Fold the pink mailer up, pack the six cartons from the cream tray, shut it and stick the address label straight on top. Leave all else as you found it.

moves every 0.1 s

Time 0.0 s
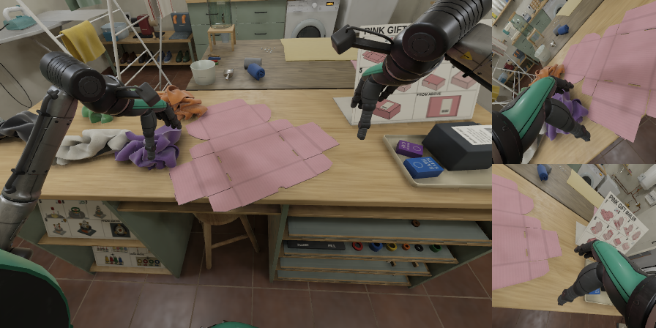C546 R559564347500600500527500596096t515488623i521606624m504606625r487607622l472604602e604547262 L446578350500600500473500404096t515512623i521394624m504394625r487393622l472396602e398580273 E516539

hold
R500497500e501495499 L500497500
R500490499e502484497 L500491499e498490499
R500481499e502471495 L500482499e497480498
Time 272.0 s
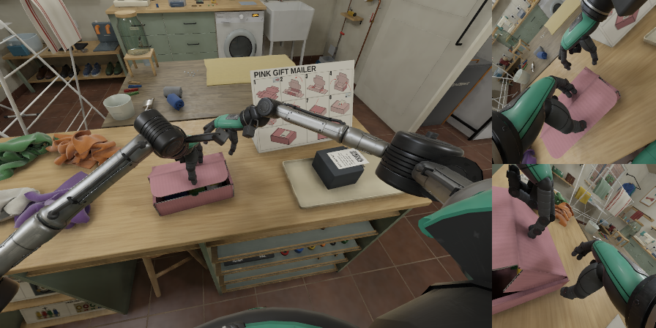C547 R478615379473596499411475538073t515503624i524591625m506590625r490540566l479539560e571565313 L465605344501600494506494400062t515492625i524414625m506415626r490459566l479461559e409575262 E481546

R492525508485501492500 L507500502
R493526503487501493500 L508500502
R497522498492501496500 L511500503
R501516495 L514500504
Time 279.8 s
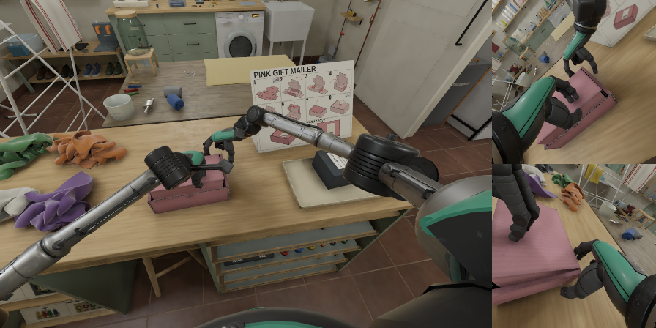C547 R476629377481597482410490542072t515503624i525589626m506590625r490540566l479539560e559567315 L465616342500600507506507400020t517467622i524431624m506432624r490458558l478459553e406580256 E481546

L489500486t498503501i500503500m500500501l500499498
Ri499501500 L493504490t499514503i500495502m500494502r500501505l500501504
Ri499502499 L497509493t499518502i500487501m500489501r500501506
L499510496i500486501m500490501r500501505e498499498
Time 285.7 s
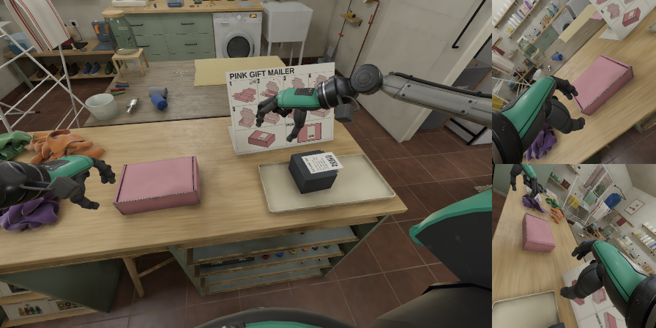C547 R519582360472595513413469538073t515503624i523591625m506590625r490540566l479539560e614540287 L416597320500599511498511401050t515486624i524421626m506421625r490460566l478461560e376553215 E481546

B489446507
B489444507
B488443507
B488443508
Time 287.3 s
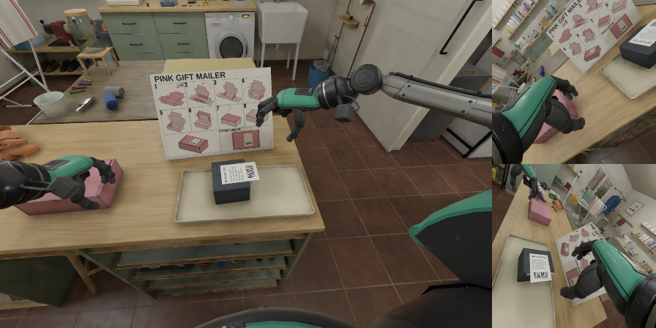C547 R519582359471595512413469538073t515503624i523591625m506590625r490540566l479539560e613540287 L416597320500599511498511401050t515486624i524421626m506421625r490460566l478461560e375553215 E481546

B498490501
hold
hold
hold
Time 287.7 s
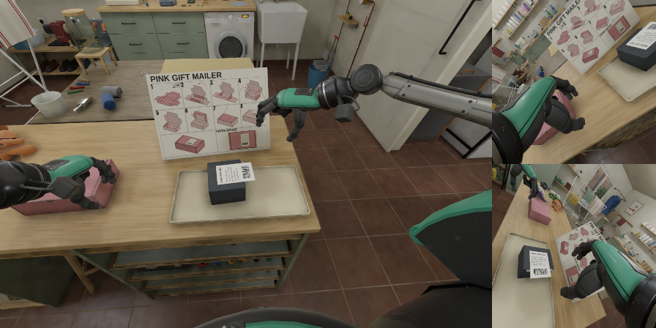C547 R519582359471595512413469538073t515503624i523591625m506590625r490540566l479539560e614540287 L416597320500599511498511401050t515486624i524421626m506421625r490460566l478461560e375553215 E481546

hold
hold
hold
R501500501
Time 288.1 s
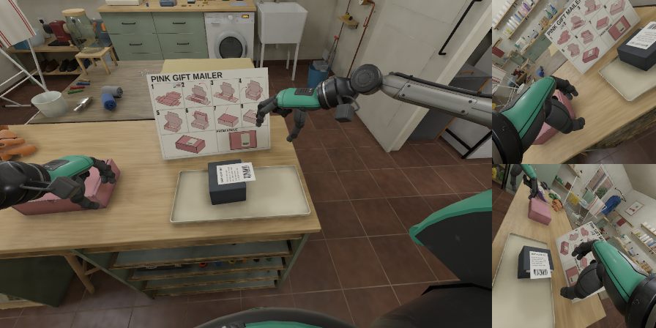C547 R519582359471595513413469538073t515503624i523591625m506590625r490540566l479539560e614540287 L416597320500599511498511401050t515486624i524421626m506421625r490460566l478461560e375553215 E481546

R500501506501502501500
R501502514502506502500
R503504525504511503500
R505504535507514505500
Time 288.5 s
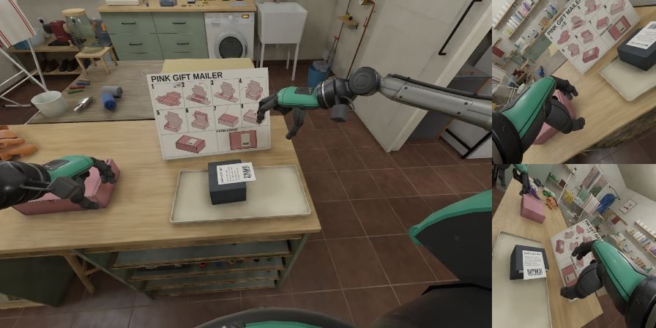C547 R520583365470594517417466543073t515503624i523591625m506590625r490540566l479539560e614541288 L416597320500599511498511401050t515486624i524421626m506421625r490460566l478461560e376553215 E481546

R506504542509516507500e495504507
R507502547511517509500e494502509
R507499548514517511500e493505509
R505496546517514514500e493506511
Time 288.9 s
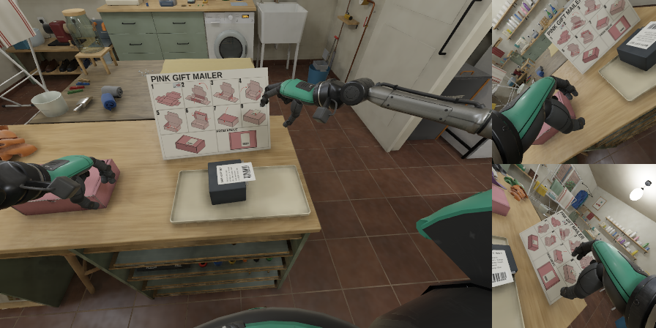C547 R522583383466586537432450554073t515503624i523591625m506590625r490540566l479539560e611543291 L416597320500599511498511401050t515486624i524421626m506421625r490460566l478461560e375553215 E481546

R502494540519509515500e491506511
R498491531520503516500e490505512
R494491519519496516500e489505513
R487494504517487515500
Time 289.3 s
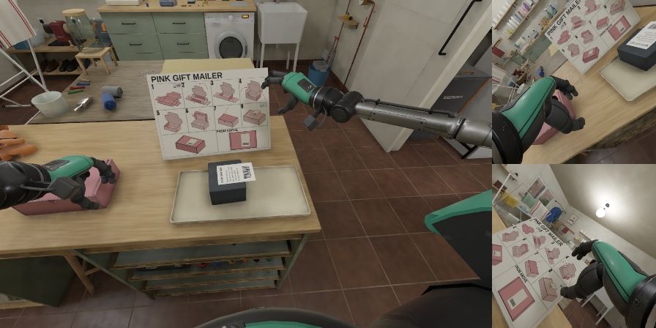C547 R521580397452565559449425542073t515503624i523591625m506590625r490540566l479539560e607545296 L416597320500599511498511401050t515486624i524421626m506421625r490460566l478461560e375553215 E481546

R482499490514480512500
R480505476510474509500
R482513465506470505500
R486520458501468501500
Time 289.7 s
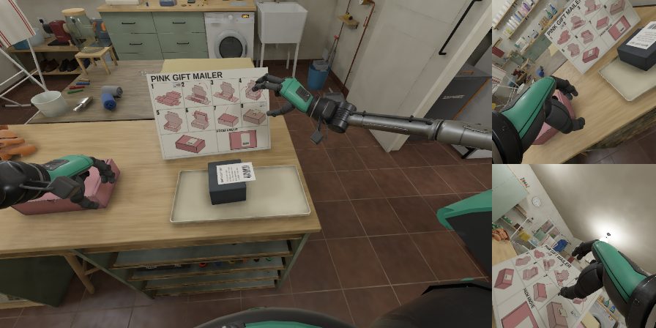C547 R513580389427549547451414513073t515503624i523591625m506590625r490540566l479539560e603546301 L416597320500599511498511401050t515486624i524421626m506421625r490460566l478461560e375553215 E481546

R492524455497467497500
R499526455494468494500e488496512
R505526458492471492500
R510523464492476491500
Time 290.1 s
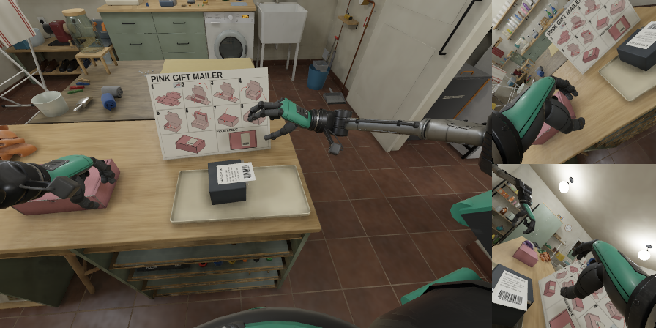C547 R511591370418556510443418495073t515503624i523591625m506590625r490540566l479539560e598546305 L416597320500599511498511401050t515486624i524421626m506421625r490460566l478461560e375553215 E481546

R511519471492481491500
R510513480494486493500
R506508489496492495500
R503503495
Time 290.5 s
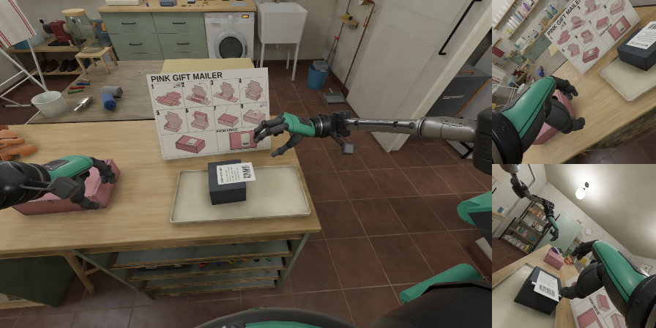C547 R515597360424564489437423490073t515503624i523591625m506590625r490540566l479539560e597546306 L416597320500599511498511401050t515486624i524421626m506421625r490460566l478461560e375553215 E481546

hold
R500499500
hold
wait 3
R499500501
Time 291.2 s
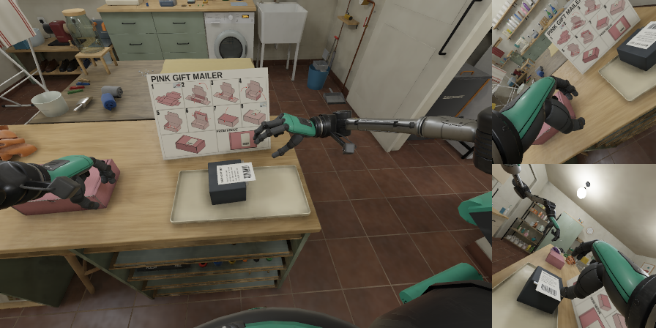C547 R515597360424564488436424490073t515503624i523591625m506590625r490540566l479539560e597545306 L416597320500599511498511401050t515486624i524421626m506421625r490460566l478461560e375553215 E481546

hold
hold
hold
R501509500500500502500t500505500i500494500m500494500
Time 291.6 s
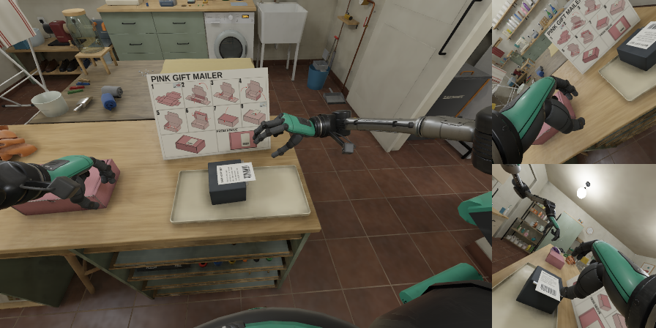C547 R515598360424564488436423490073t515503624i523591625m506590625r490540566l479539560e596545306 L416597320500599511498511401050t515486624i524421626m506421625r490460566l478461560e375553215 E481546

R501519500499500504500t500511500i500489500m500489500
R500526499499500506500t500512500i500488500m500488500
R499526500499500506500t500511500i500488500m500488500
R499525500499500506500t500510500i500488500m500488500
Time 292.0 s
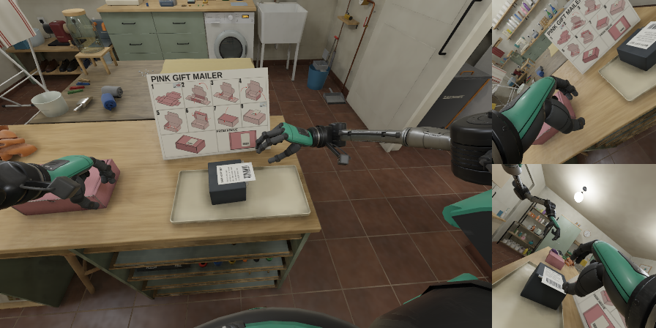C547 R515606360420559487442419491048t515515625i523578625m506577625r490540566l479539560e592552308 L416597320500599511498511401050t515486624i524421626m506421625r490460566l478461560e375553215 E481546

R498525500499500506500t500509500i500489500m501489500
R498525499499500506500t500509500i500495500m501495500
R497525499499500507500t500502500i500498500
R496525500499500509500t501514496i499491498m499492497r500500498l500500498
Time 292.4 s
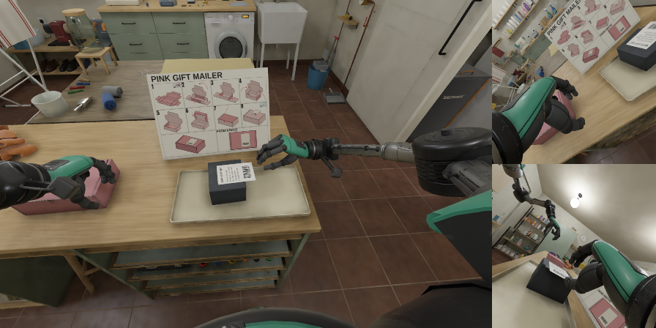C547 R514616360415551486449414492029t515524625i523568625m507568625r490540566l479539560e583562310 L416597320500599511498511401050t515486624i524421626m506421625r490460566l478461560e375553215 E481546

R495524499498500509500t500502500i500499500m500499500r500500499l500499500
R496516499499500506500t500511498i500495499m500495499r500500499l500500499
Rt499496502i501504501m500503502r500500501l500500501
Rm500502501
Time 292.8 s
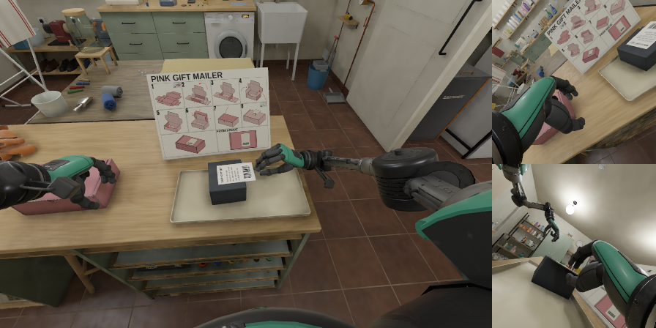C547 R513622359411544485457410493016t515532623i523563625m506564624r490540565l479539559e572571309 L416597320500599510498510401050t515486624i524421626m506421625r490460566l478461560e376553215 E481546

hold
hold
R493500499t500499500
R486500498
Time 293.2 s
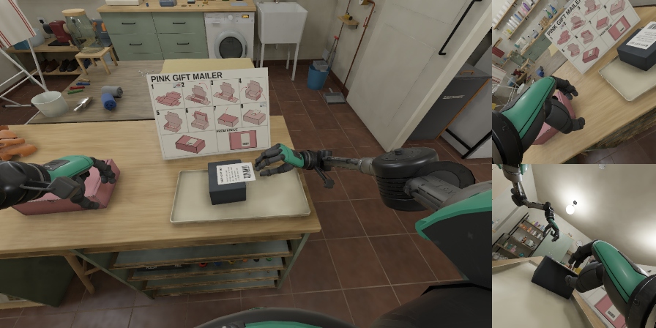C547 R512622359411544486457410493024t515527625i524567625m506567625r490540566l479539560e572571309 L416597320500599511498511401050t515486624i524421626m506421625r490460566l478461560e375553215 E481546

R483500497
R486500497
R488501498
R489501498
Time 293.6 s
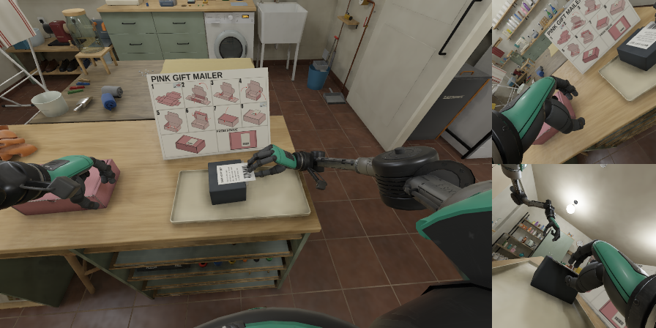C547 R506622358411544485457410493025t515527625i524567625m506567625r490540566l479539560e572571310 L416597320500599511498511401050t515486624i524421626m506421625r490460566l478461560e375553215 E481546

R493500499
hold
hold
hold
Rt500506500i500495500m500495500
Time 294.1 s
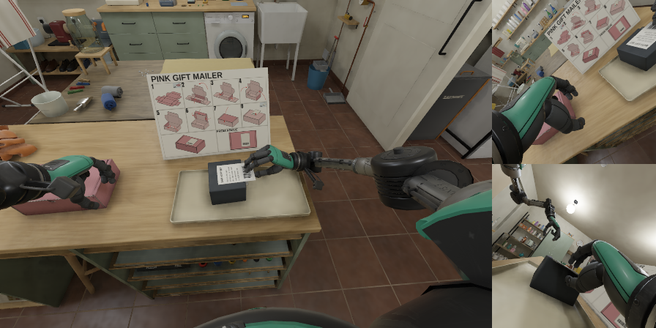C547 R504622358411544486457410493025t515527625i524567625m506566625r490540566l479539560e571571310 L416597320500599511498511401050t515486624i524421626m506421625r490460566l478461560e375553215 E481546

hold
Rt500506500i500495500m500495500
Rt500506500i500494500m500495500
Rt500505500i500495500m500495500
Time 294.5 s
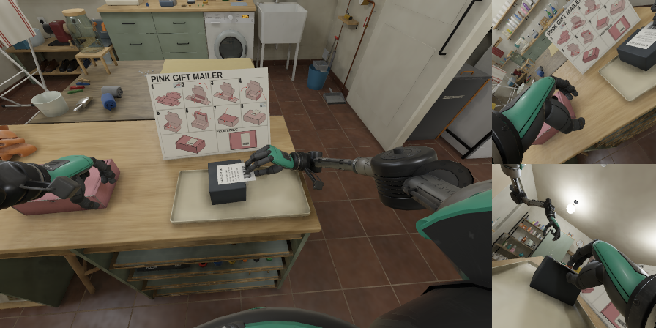C547 R504622358411544486457410493010t515535625i524559626m506560626r490540566l479539560e571571310 L416597320500599511498511401050t515486624i524421626m506421625r490460566l478461560e375553215 E481546

Rt500505500i500494500m500494500
Rt500505500i500494500m500494500
Rt500506500i500494500m500497500
Rt500504499i499497499m500497499
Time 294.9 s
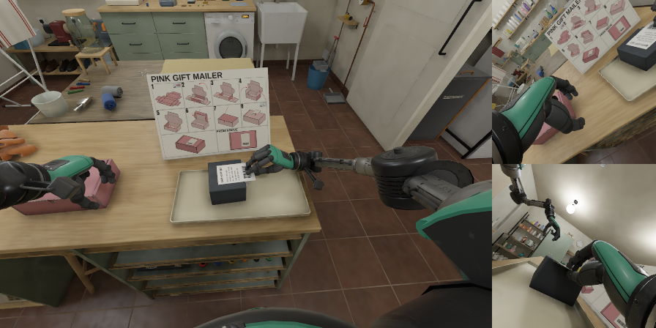C547 R504622358411544486457410493002t515539625i525555627m507556626r490540566l479539560e571571310 L416597320500599511498511401050t515486624i524421626m506421625r490460566l478461560e375553215 E481546

Rt501509496i498496497m499495497r500500499l500500499
Rt501511496i498493497m499492497r500500498l500500498
Rt501512496i499491497m499491496r500500497
Ri499491498l500500498
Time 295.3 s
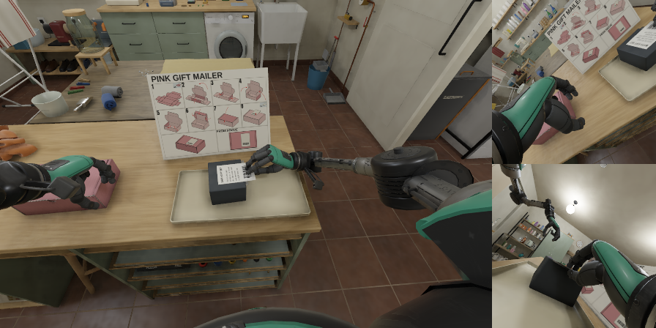C547 R504622358411543486457410493000t515541624i524554626m506555626r490540564l479539558e571571310 L416597320500599511498511401050t515486624i524421626m506421625r490460566l478461560e375553215 E481546

R500501500t501512496i498491497m500490496r500501498l500501498
R501496500499500502500t501514495r500501498
R502490500499500504500i497490496m499490495e503496502
R503483500499500506500t502516494l501500499
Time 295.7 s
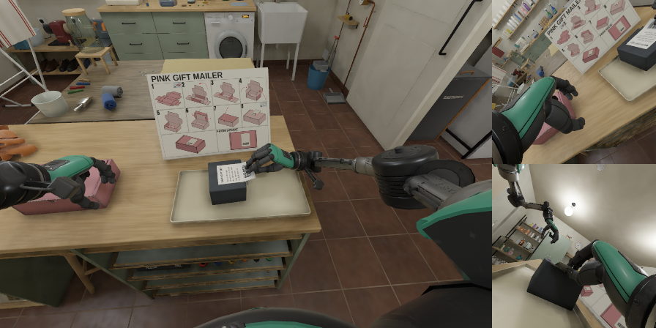C547 R504619358410540485461408494000t515542624i524553626m507553626r490541562l478540556e572570310 L416597320500599511498511401050t515486624i524421626m506421625r490460566l478461560e376553215 E481546

R505477501499500506500
R507473501499500505500t502518493i498491496m499491495r500500499
R505472501500500504500
R504471501500500504500t503520492i497490496m499490495r499501499l500500499
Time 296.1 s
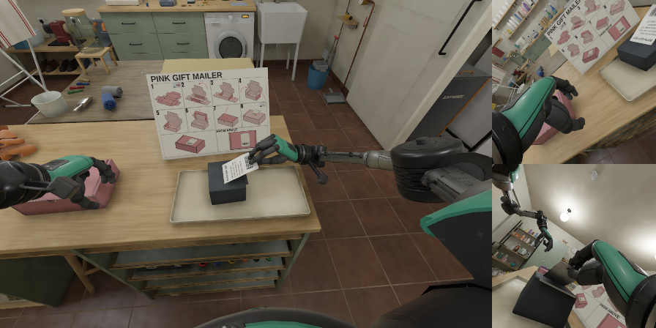C547 R506609359407534485467406494000t515542624i524552625m506553625r490541561l479540555e578566310 L416597320500599511498511401050t515486624i524421626m506421625r490460566l478461560e375553215 E481546

R503472501499500504500t503521491i497489496m500489494r499501499
R502482500
R501493499t503522490i497487495m500488494r500500499l500500499
Rt503523489m498488493
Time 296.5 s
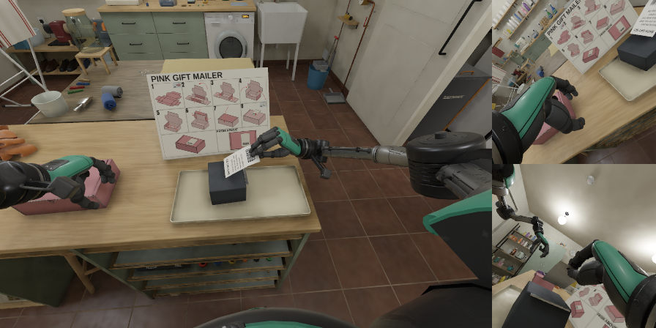C547 R507603358406531485469405495000t515543624i523552626m508553625r490541560l478540554e583562310 L416597320500599511498511401050t515486624i524421626m506421625r490460566l478461560e375553215 E481546

Rt503525488i497487494m497487493r500500499
hold
R500497500500504500500t503526487i497486493m496486492r500501499
R499491499500512499500t503527487l500501499
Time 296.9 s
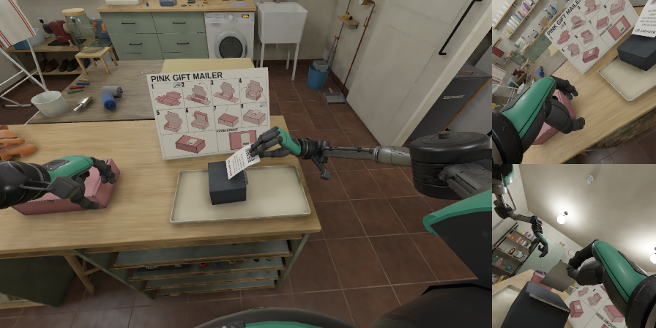C547 R507602359406531488469405496000t515543624i524552625m509553625r490542559l478540554e584562309 L416597320500599511498511401050t515486624i524421626m506421625r490460566l478461560e376553215 E481546

R498487497499518499500t504528485m496485491r500501499
R497485495499520498500t504529485m496484491
R495487494499520498500t504530484i496485493m496484490r500500499e532484481
R492487495499521498500
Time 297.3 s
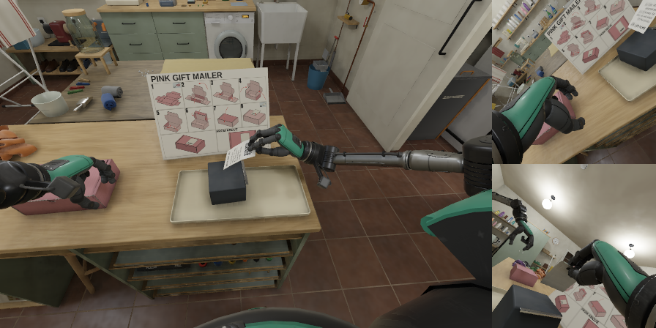C547 R505597358407534513467406506000t515543624i525552625m506553625r490542558l478541553e597556302 L416597320500599511498511401050t515486624i524421626m506421625r490460566l478461560e375553215 E481546

R489489496499521498500t506532483i495484493m500483490r500500499l501500499
R487490496499521498500
R486492495499520499500t506534481m499482489
R484492494499520499500
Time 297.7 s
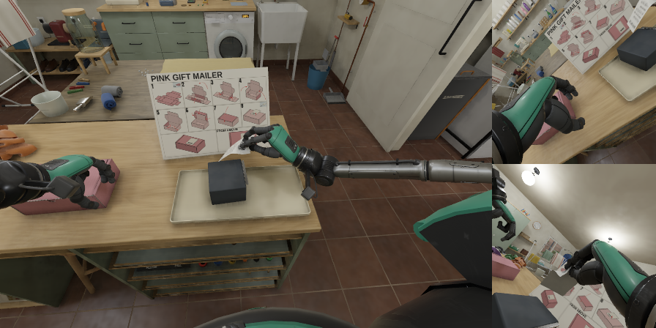C547 R500593357415536538468407517000t512546623i527548624m505553626r490542557l479541552e605554296 L416597320500599511498511401050t515486624i524421626m506421625r490460566l478461560e375553215 E481546

R482493494499520498500t509534480i491485492m500480488r500501499
R479494494499521498500t509529484i493489494l500501499
R477496494499521498500t508530482i494489494m499478486
R475497494499521498500e486519505
